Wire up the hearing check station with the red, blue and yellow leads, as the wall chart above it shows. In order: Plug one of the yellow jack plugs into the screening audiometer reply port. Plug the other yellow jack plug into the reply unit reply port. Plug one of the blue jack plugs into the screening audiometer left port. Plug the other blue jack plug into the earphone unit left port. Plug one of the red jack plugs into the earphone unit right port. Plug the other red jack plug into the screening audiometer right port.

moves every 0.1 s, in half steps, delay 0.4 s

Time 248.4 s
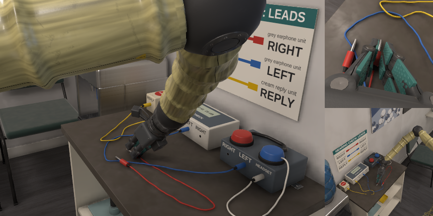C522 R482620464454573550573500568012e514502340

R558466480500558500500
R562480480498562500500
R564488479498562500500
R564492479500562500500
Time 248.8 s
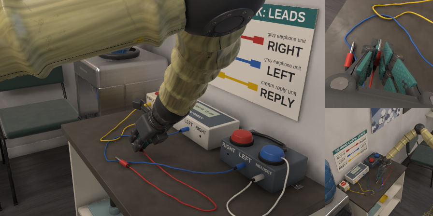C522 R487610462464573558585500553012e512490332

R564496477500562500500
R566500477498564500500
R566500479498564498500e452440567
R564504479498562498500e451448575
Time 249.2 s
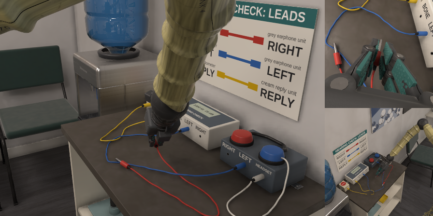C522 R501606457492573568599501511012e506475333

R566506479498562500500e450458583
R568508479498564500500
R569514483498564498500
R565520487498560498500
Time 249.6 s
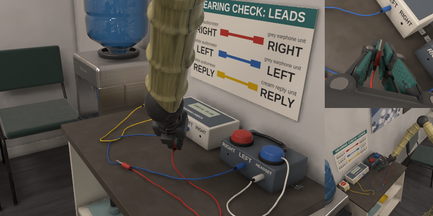C522 R515606451523573564594501466012e498465344

R556528496498546498500
R541534504500532500500e477522571
R523526506500516500500e486518544
Re494508519
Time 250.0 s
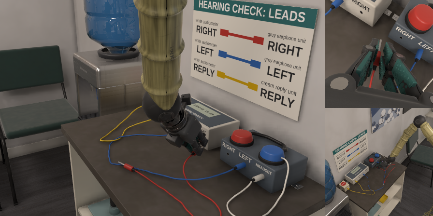C522 R530608447549574547569501428012e489460362

hold
hold
hold
R498500500500502500500
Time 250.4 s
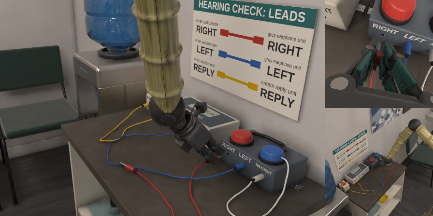C522 R538613447557574537554500416012e486464371

R502500502
R506498503
R509498505
R510500503
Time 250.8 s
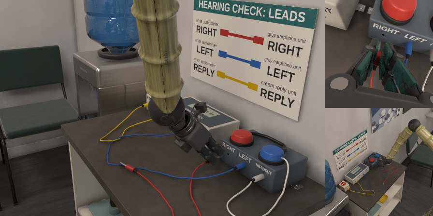C522 R537613447557573536554500416012e486463372

R510500503
R509498505
R509498507
R511498507
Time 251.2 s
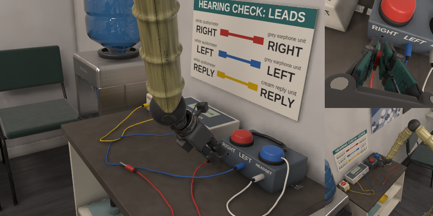C522 R539613448557573536553500415012e486464372

R515498509
R500500500
hold
hold
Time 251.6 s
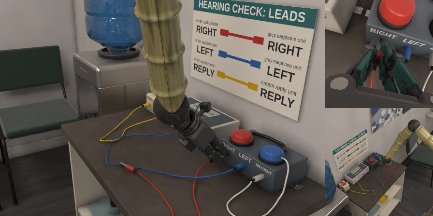C522 R540613448557574536553500415012e485464373

hold
hold
hold
R498500500
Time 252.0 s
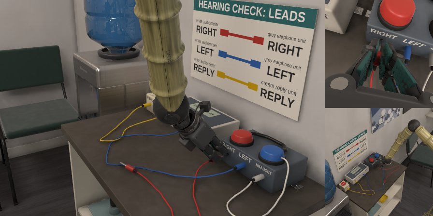C522 R540613448557574536553500415012e486464372

R494500499
R494498497
R496494498
R500494502
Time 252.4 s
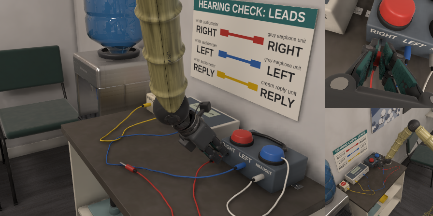C522 R540613448558573536553500415012e486464372

R505496506
R507498505
R509500505
R509500505
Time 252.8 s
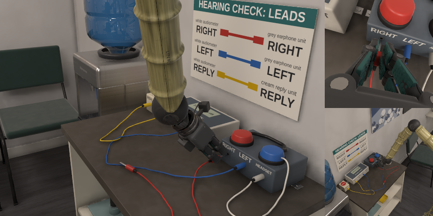C522 R540613448557573536553500415012e486464372

R507498505
hold
hold
hold
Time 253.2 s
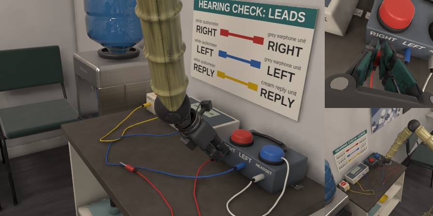C522 R541613449558573536553500415012e486464373

hold
hold
R500500498
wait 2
R502500500500502498500
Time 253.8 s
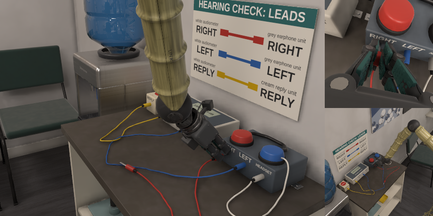C522 R542612450558573536553500415012e486464373

R504500502503502494500
R502500502510502483500
R500498498517502472500e539538472
R498498496521500468500
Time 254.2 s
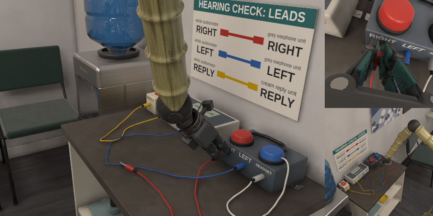C522 R542613450558573536553500415012e486465373

R496498498521500466500e546558473
R498498498521502466500e548568473
R498498498521500468500
R502496502516500478500
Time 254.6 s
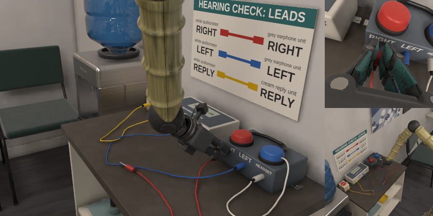C522 R541613449569558543553500415013e493472368

R509496507
R517496510
R523496514
R528498517
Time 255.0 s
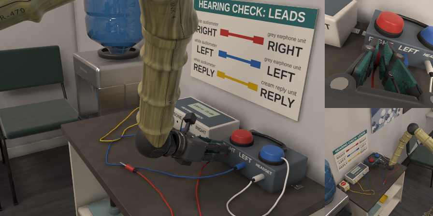C522 R541613449579537549553500415012e500484365

R528498517
hold
hold
R504498502
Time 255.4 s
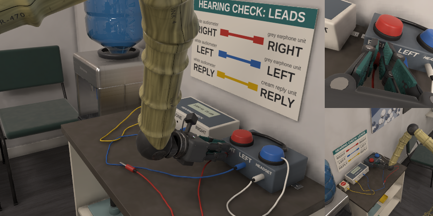C522 R544612451579537549553501415012e501484365

R496498496
R494498497
hold
hold
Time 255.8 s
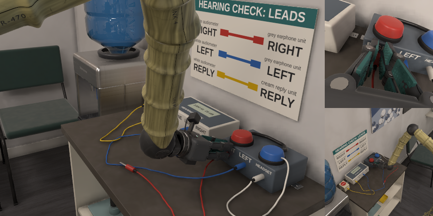C522 R544613451579537549553501415012e501485365

R498498500500500500500
hold
hold
hold
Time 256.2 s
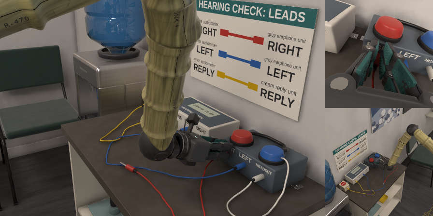C522 R544613451579535549553500415012e501485365

R498498498500500500515
hold
R498498496498500500500
R498498498
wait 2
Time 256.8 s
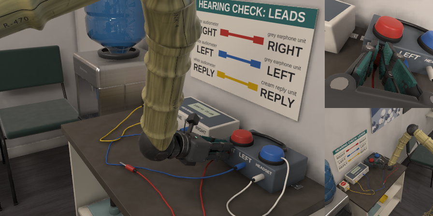C522 R544613451579535550553501415017e501485365

hold
hold
hold
hold
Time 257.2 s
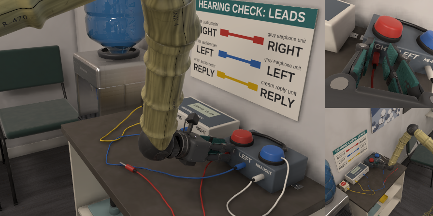C522 R544612451579536549553500415028e501485365

R498498502
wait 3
R483478492498492502500
R466458485496480502503
R448454479490462501500e500442438
R436466478486448501503e503446425
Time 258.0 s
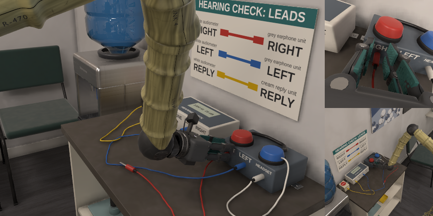C522 R544612451579536549553500415028e501485365

R432480481482440502500e507458413
R434488483482436502500e513472408
R438494482482436502500
R438496482482436500504
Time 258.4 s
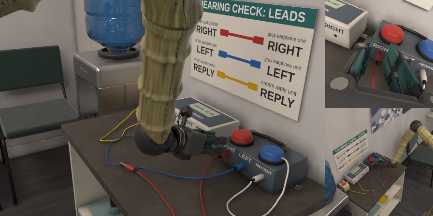C522 R534604447564541565572496431031e501474352

R440500484482438500500
R444500485482440502500
R454502486484450502500
R467502487488460501500e532576396
